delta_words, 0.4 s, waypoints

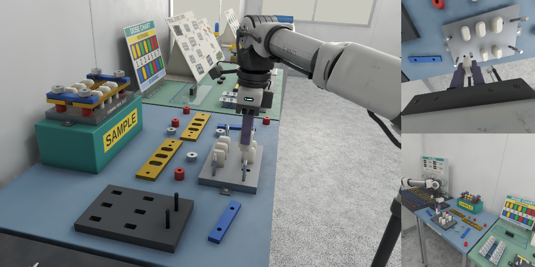R 114 317 648, -1 100 0, 24 0 97, 18. Base. Camera 429, 2 44 90, 100 -4 0

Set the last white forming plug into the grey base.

R right 10 down 42 away 6 tipaway 0 close 18 B500500500
